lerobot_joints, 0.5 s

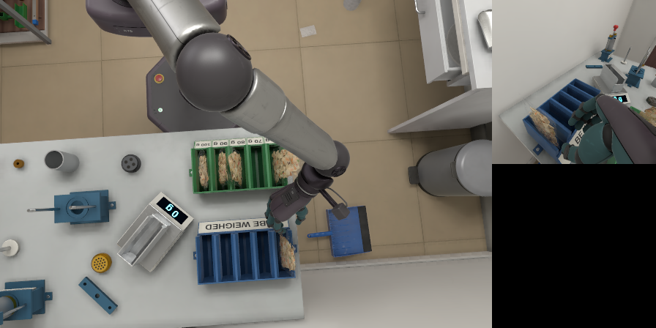R joints -29 74 25 73 93 -67 -1, 595 303 185, 47 15 -87, 31 -95 0, 30, tips 15 24 124, 21 69 126, 4 69 125, -13 70 122, -27 71 110. Torso joints 859. Base. Camera 522 196 1037, -10 1 -99, 6 100 0
{"j1.pos": -28.8, "j2.pos": 73.9, "j3.pos": 24.8, "j4.pos": 72.7, "j5.pos": 93.0, "j6.pos": -66.7, "j7.pos": -0.9, "grip.pos": 31, "thumb_x.pos": 14.7, "thumb_y.pos": 24.3, "thumb_z.pos": 124.3, "index_x.pos": 20.8, "index_y.pos": 68.8, "index_z.pos": 125.7, "middle_x.pos": 4.2, "middle_y.pos": 69.0, "middle_z.pos": 125.3, "ring_x.pos": -12.5, "ring_y.pos": 69.7, "ring_z.pos": 121.5, "little_x.pos": -27.1, "little_y.pos": 71.4, "little_z.pos": 109.5, "t1.pos": 859.4, "forward.pos": 0.0, "left.pos": 0.0, "turn_left.pos": 0.0}

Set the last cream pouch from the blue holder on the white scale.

{"j1.pos": -28.8, "j2.pos": 81.1, "j3.pos": 24.1, "j4.pos": 61.8, "j5.pos": 92.5, "j6.pos": -65.0, "j7.pos": -5.7, "grip.pos": 31, "thumb_x.pos": 14.5, "thumb_y.pos": 24.0, "thumb_z.pos": 124.3, "index_x.pos": 20.7, "index_y.pos": 68.3, "index_z.pos": 125.7, "middle_x.pos": 4.3, "middle_y.pos": 68.6, "middle_z.pos": 125.3, "ring_x.pos": -12.5, "ring_y.pos": 68.9, "ring_z.pos": 121.5, "little_x.pos": -27.1, "little_y.pos": 71.1, "little_z.pos": 109.5, "t1.pos": 859.4, "forward.pos": 0.0, "left.pos": 0.2, "turn_left.pos": 0.0}
